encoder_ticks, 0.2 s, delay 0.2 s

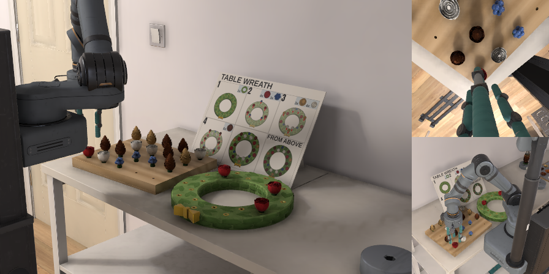R joints 34 -98 34 114 -10 38 54, 340 218 109, 0 0 -100, 0 -100 0, 49. Torso joints 785. Camera -645 -1271 649, 68 67 -30, 70 -71 1
2439,931,2430,3347,1937,2476,2667,49,785

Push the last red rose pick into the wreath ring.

2481,893,2483,3327,1948,2436,2671,49,786
